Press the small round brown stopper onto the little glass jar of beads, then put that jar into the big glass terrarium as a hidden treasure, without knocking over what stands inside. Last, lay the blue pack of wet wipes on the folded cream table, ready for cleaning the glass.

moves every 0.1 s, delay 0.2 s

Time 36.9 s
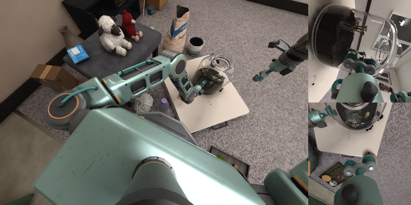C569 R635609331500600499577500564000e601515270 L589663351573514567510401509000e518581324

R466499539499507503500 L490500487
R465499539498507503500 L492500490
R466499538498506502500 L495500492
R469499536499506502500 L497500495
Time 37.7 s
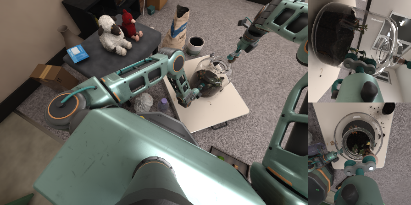C569 R608608363500600499587500549000e586531289 L585663345573513567510401509000e516580326

hold
L498500497
hold
hold
hold
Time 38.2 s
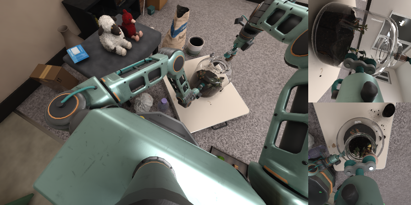C569 R606608366500600500588500548000e584533291 L585663345573513567510401509000e516580326

R499503501499501503500
R499508503
R499517504498500504500
R498525504
R498532503
R499536501
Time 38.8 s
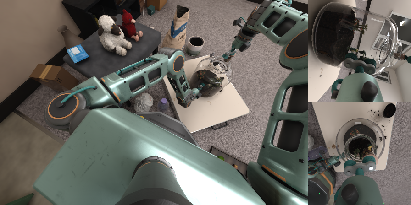C569 R606612367499600499588501548000e584537292 L585663345573513567510401509000e516580326

R500537499
R500537499
R500537501
R501536502
